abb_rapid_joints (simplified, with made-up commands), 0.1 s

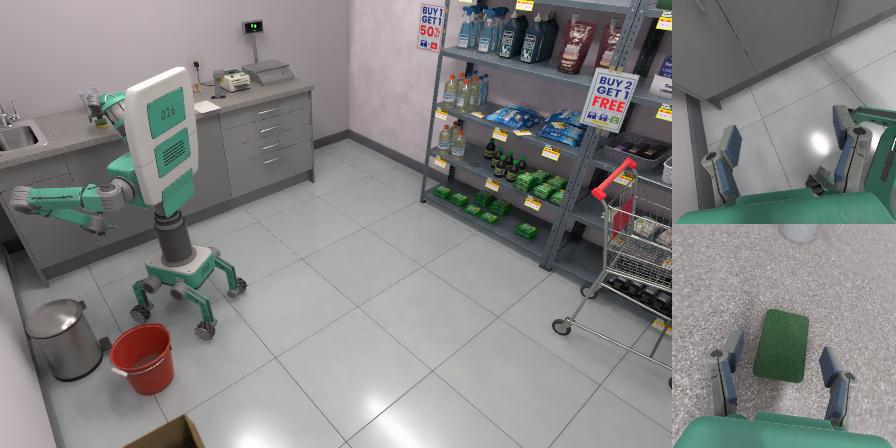R joints 124 30 50 62 83 68 71, 747 -459 963, 53 -47 -71, -65 -76 1, 88. L joints 96 24 31 129 -17 48 118, 380 87 565, 47 -57 -67, -77 -64 0, 102. Torso joints 103. Base. Camera -1434 1544 1955, 25 -78 -57, -95 -30 0
T_ROB_R: MoveAbsJ [124.1,30.3,49.8,62.3,82.8,67.8,71.2], v10, fine, tool0;
T_ROB_R: g_MoveTo 88.2;
T_ROB_L: MoveAbsJ [95.8,23.9,31.4,128.9,-17.0,48.2,117.7], v10, fine, tool0;
T_ROB_L: g_MoveTo 101.8;
Set_torso [103.1];
Set_base [0.0,0.0,0.0];

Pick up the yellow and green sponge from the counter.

T_ROB_R: MoveAbsJ [122.3,30.3,49.3,61.9,81.8,66.0,72.8], v150, fine, tool0;
T_ROB_L: MoveAbsJ [95.8,24.0,31.4,128.9,-17.1,48.3,117.7], v10, fine, tool0;
Set_base [0.1,-0.1,0.0];
